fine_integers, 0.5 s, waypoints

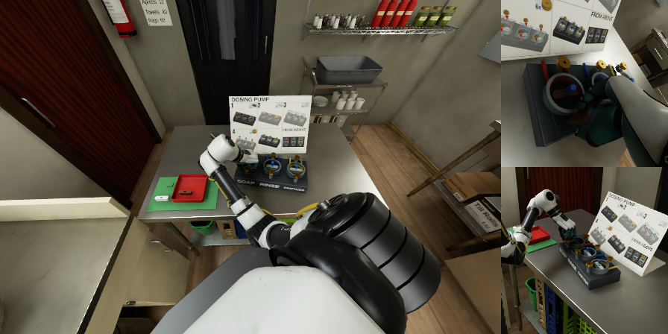R 427 -346 105, 0 0 -100, -7 -100 0, 19, tips 15 29 124, 24 63 125, 6 63 125, -10 40 63, -21 39 56. Base. Head -40 50. Camera 51 -53 682, 49 -41 -77, -64 -77 0
42743,-34645,10496,-31377,1022,-53,1865,1533,2931,12383,2364,6298,12476,610,6294,12534,-960,4003,6251,-2086,3911,5638,0,0,0,-6981,8715

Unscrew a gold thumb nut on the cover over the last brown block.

42688,-34771,10453,-27435,-15374,-66,303,1663,5331,11537,2171,5136,12117,577,4961,11961,-957,4005,5847,-2070,3990,5260,0,3,-2,-6974,8716
